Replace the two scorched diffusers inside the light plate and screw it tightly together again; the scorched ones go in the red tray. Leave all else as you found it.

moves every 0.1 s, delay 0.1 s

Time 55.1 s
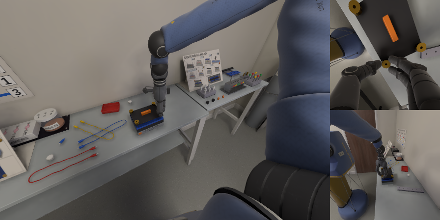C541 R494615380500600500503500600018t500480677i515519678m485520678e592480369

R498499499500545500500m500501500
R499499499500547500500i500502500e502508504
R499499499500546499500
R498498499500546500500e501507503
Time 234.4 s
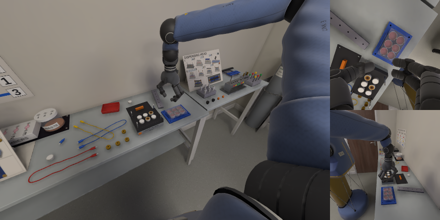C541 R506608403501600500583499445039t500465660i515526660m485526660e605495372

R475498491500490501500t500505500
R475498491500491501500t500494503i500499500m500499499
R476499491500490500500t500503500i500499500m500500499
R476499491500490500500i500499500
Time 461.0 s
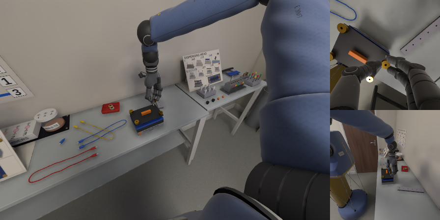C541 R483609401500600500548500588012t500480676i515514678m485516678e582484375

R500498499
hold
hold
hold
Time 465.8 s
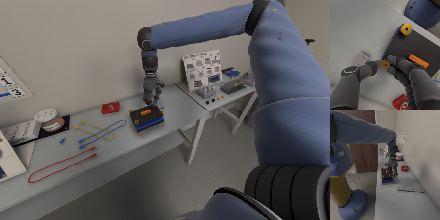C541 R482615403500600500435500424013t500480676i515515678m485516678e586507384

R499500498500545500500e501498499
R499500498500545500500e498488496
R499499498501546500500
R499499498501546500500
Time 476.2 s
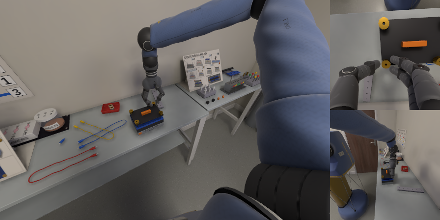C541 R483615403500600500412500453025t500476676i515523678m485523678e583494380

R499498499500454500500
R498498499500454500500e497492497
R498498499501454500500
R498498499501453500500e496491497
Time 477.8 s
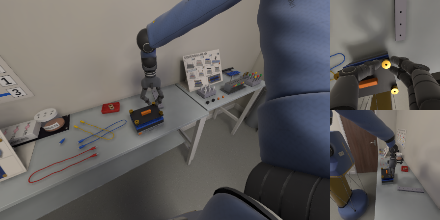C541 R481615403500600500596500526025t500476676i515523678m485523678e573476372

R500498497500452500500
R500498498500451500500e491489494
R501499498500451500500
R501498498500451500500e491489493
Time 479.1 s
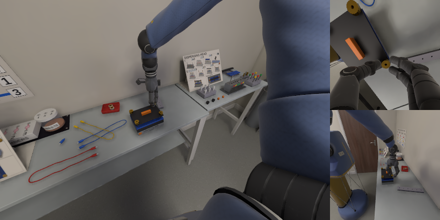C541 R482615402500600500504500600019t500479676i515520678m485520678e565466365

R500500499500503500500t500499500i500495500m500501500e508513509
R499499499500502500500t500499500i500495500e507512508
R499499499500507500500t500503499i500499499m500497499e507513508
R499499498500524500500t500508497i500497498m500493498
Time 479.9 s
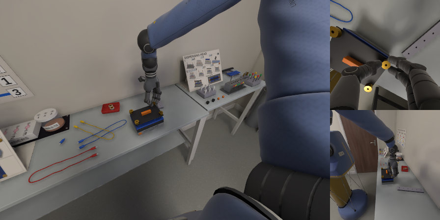C541 R481616402500600500558500582014t500481676i515517678m485518678e573476372

R499498499500548500500t500508497m500492497
R499499500500549500500t500509497i500494498e505514508
R499499500500549500500m500491497
R499499499500548500500
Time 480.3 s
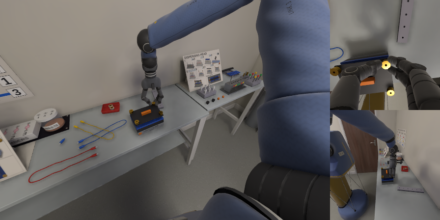C541 R481616403500600500598500520013t500481676i515516677m485518678e576482375

R500499499500548500500e505514506
R500498499500548500500
R500499499500548500500
R500499499500547500500e504511505
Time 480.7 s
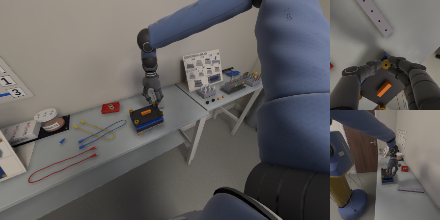C541 R481616403500600500586500448013t500481676i515516677m485518678e579487377

R500499499501546499500
R499499499501546499500
R500499499500547500500e506513505
R500499498500547501500
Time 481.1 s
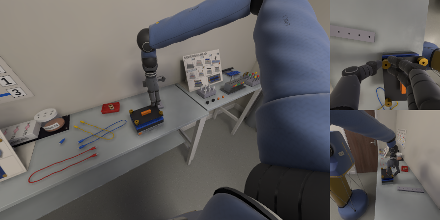C541 R482616404500600500530500405013t500481676i515516677m485518678e581491379

R500499498500546500500
R500499498500546500500e503510504
R500499498500547500500
R499499498500547500500
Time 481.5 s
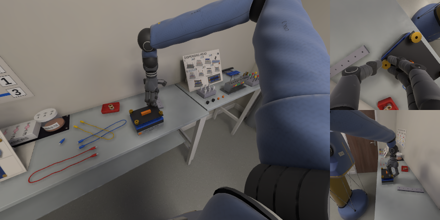C541 R482616403500600500460500408013t500481676i515516677m485518678e583496380

R499499498500546500500e502510504
R499499498500546500500
R499499498500547500500
R499499498500547499500e501509503
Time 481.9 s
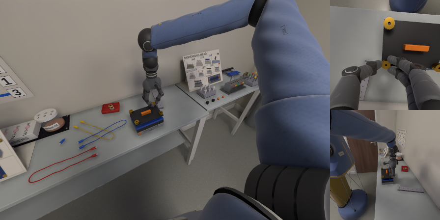C541 R482616403500600500409500458013t500481676i515515677m485517678e585500382

R499499498500546499500
R499499498501546500500e502509503
R499499498501546500500
R499499498500547500500e502509503
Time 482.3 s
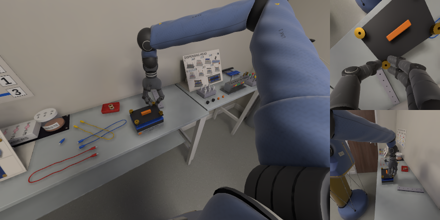C541 R482616403500600500404500528013t500481676i515515677m485517678e585503383

R499499498500547500500
R499499498500546500500
R499499498500537500500t500505498i500498499m500495498e501505502
Rt500501500i500499500m500499500e499496499
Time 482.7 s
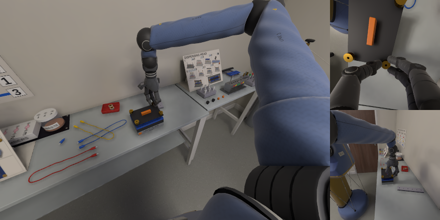C541 R482616402500600500446500584013t500481676i515515677m485518678e586507384

R499498498t500499500i500501500m500501500e498493498
R500497499500498500500t500497500i500503500m500502500e499489496
R500496499500489500500t500496500i500504500m500503500e499490496
R500497499500471500500e500493497
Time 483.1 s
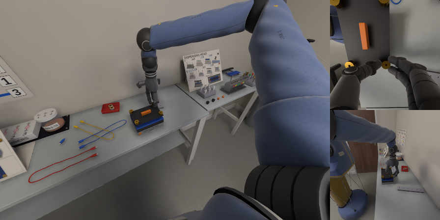C541 R482616402500600500458500591017t500479677i515517678m485519678e585503383

R500498499500458500500
R500499499500454500500i500502500m500502500e499494498
R500498500500453500500t500499500i500502500
R500498500500453500500i500502500e499494498
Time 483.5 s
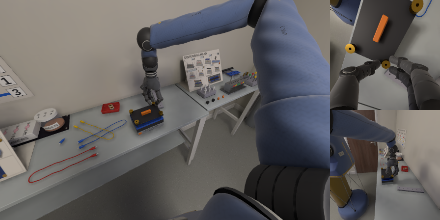C541 R482615402500600500416500555022t500476677i515520678m485522678e584499382

R500498499500454500500
R500498499500454500500i500501500e498492497
R500499500500456500500
R499498500500457500500
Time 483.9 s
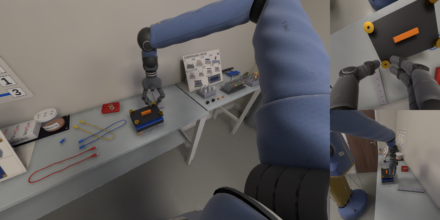C541 R482615403500600500401500486024t500476677i515522678m485523678e583495380

R499499500500455500500
R499499500500454500500
R499498499500454500500
R498498499500453500500
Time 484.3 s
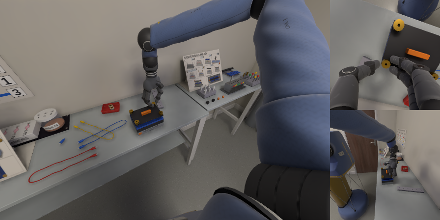C541 R482615403500600500433500426025t500476677i515523678m485523678e582493380

R498498499500453500500e496492497
R498498499500454500500
R498498499501454500500
R499499499501453500500e496492497
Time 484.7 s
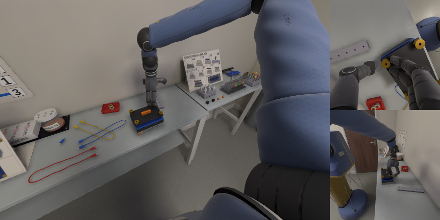C541 R482615403500600499499499400025t500476677i515523678m485523678e580489378

R499498499500453500500
R498498498500454500500e494490496
R499499498500454500500
R499498498500453500500e494491496
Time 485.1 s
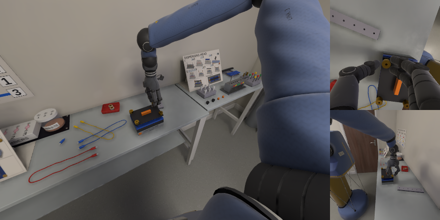C541 R481615403500600500565500424025t500476677i515523678m485523678e578485376

R499498498500453500500
R499499497500453500500e493491495
R499499497500452500500
R499498497500452500500
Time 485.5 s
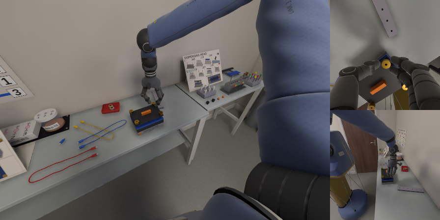C541 R481615403500600500599500487025t500476677i515523678m485523678e575480374

R500498498500452500500e493489495
R500498498500451500500
R500498498500451500500e492489494
R500499498500452500500
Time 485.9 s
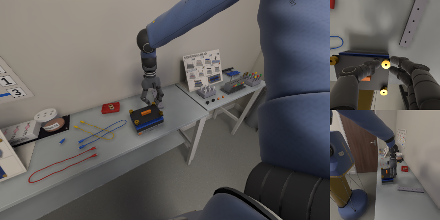C541 R481615403500600500581500558025t500476677i515523678m485523678e572474371

R500498498500452500500
R501498498500451500500e491489493
R501498498500460500500
R500498498500481500500
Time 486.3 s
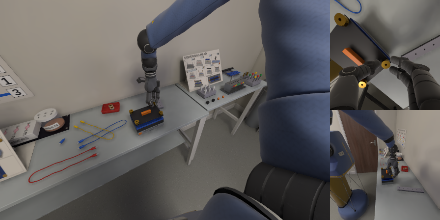C541 R481615402500600500529500596025t500476677i515523678m485523678e568469367

R500499499500496500500
R500499499500500500500
R500499499
hold
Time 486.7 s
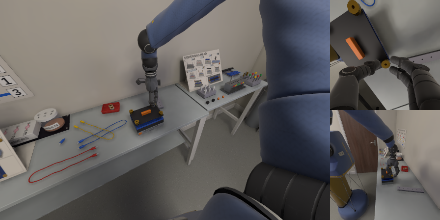C541 R482615402500600500502500600025t500476677i515523678m485523678e567467366

Rt500505500i500496500m500494500
R499500498500501500500e503508506
R499501498500502500500t500505500i500496500e506512508
R500500499500503500500t500505500i500496500m500494499e507513508
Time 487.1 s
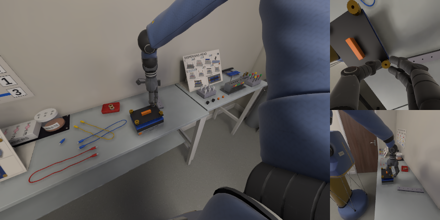C541 R482616402500600500504500600017t500479677i515520678m485519679e568468367

Rt500499500i500496500m500499499e507513508
R499499499500502500500t500501499i500501500m500498499e506513508
R499499498500511500500t500505498i500499499m500496499e511522513
R498499498500529500500t500509497i500496498m500493498e516529517
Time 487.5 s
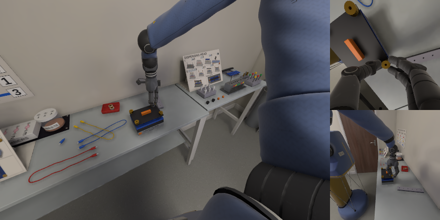C541 R482616402500600500509500600016t500479677i515518678m485518678e571473370

R499499499500542500500t500511497i500493498m500490497
R499499500500546499500
R498499500501547499500
R498499499501547500500t500510496i500495498m500492497e505513506
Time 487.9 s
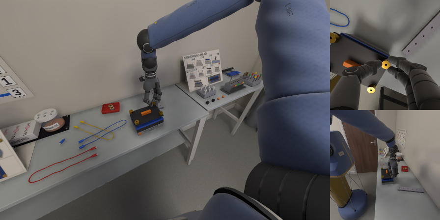C541 R481616402500600499566500575013t500481677i515517677m485517678e576482375

R499499499500546500500
R499499500500546500500
R499499500500547500500e505513506
R500499500501547500500
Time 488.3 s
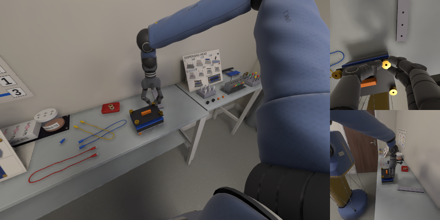C541 R481616403500600499599500513013t500482676i515517677m485518678e579488377

R500499500501547500500
R500499499500546500500e504512505
R500499499500546500500
R500499499500547500500e504511504
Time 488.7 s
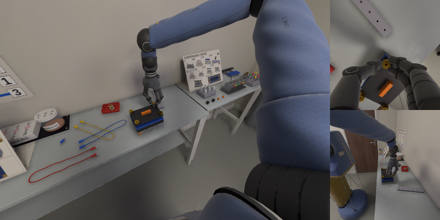C541 R481616403500600500583500444013t500482676i515517677m485518678e581492379

R500499499500547500500
R500499499500547500500
R501499499500546500500e503511504
R500499498500546500500
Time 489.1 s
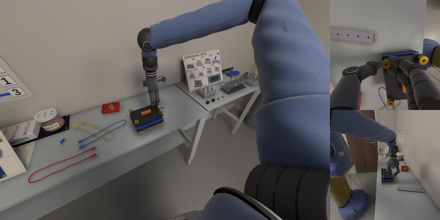C541 R482616404499600500525500403013t500482676i515517677m485518678e583497381

R500499498501547499500
R500499498500547499500e502509504
R500499498500547500500
R500499498500546500500
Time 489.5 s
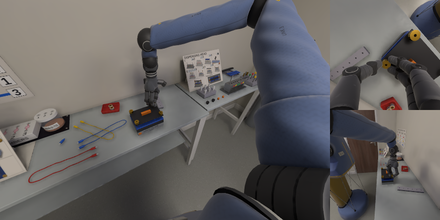C541 R482616403500600500455500411013t500482676i515517677m485517678e584500382

R500499497500546500500e503510503
R500499497501547500500
R499499497501547500500e501510503
R499499497500547500500
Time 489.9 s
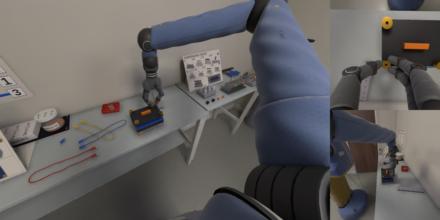C541 R482616403500600501407500463013t500482676i515517677m485517678e586504383

R499499498500547500500e501509503
R499499498500546500500
R498499497500546500500e501509503
R498499498500547500500
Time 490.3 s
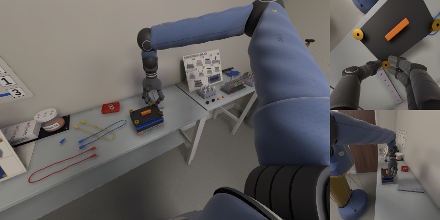C541 R482616403500600500406500533013t500481676i515517677m485517678e586507385

R498499498500546500500e499497499
R498499498500544500500e498489497
R498499498501540500500t500507498i500496499m500494498
R499499499501523500500t500502499i500499499m500498499e502498499
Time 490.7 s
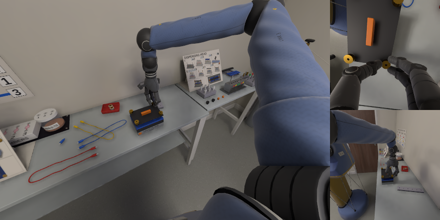C541 R482616402501600500449500586013t500481676i515517677m485517678e585506384

Rt500499500i500501500m500501500e500492497
R499497498500499500500t500498500i500502500m500502500e500489496
R499496498500494500500t500497500i500504500m500503500e499492497
R500496499500478500500t500497500i500504500m500503500e500492497
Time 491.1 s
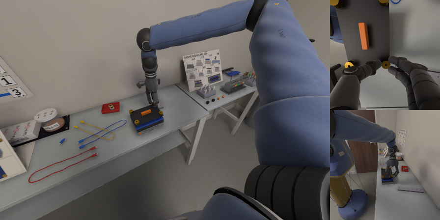C541 R482616402500600500458500591017t500479677i515518677m485520678e584503383

R501497500500462500500m500503500e500492497
R501499499500455500500t500498500
R500499499500453500500i500501501e499493497
R500498500500453500500
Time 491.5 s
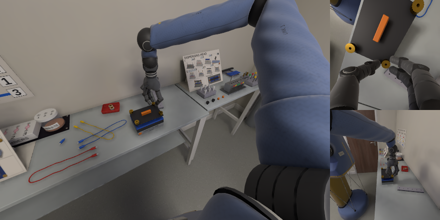C541 R482616402500600500416500554023t500476677i515522677m485523678e584499382

R499497500500453500500
R500499500500454500500e497494498
R500499500500455500500
R499498499500456500500i500501500e500501500
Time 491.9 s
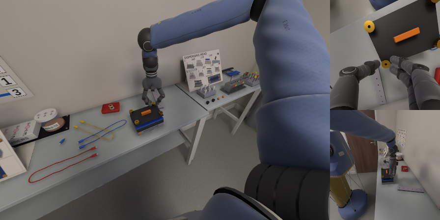C541 R482615403500600500401500485024t500476677i515522678m485523678e583495380

R500499499500456499500
R500499500500455500500
R498498500500454500500e497493498
R498498499500454500500
